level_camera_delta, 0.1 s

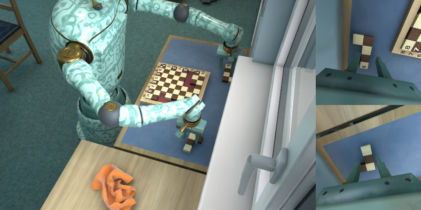R 80 1051 672, 0 100 0, -92 0 40, 45. L 287 1048 1079, -1 100 1, -94 -1 34, 45. Base. Camera 1100, -4 78 63, 100 5 0

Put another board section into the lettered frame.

R500500500 L508502501499493499500 B500500500
